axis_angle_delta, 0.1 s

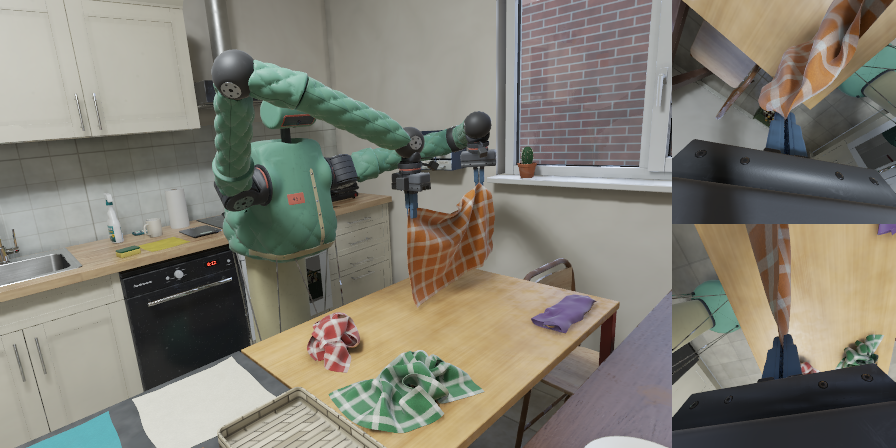R 667 32 432, 0 0 -100, 100 0 0, 2. L 664 383 460, -4 10 -99, -87 -48 -2, 3. Base. Camera 1498 -898 707, -77 60 -23, 63 78 -8

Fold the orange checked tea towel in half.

right position: 0.0 -1.4 1.5; rotation: -0.63 0.71 0.30 0.1; gripper: 0.1
left position: -0.2 -0.5 1.1; rotation: 0.92 0.34 -0.18 5.7; gripper: 0.3
base: 0.0 0.0 0.0
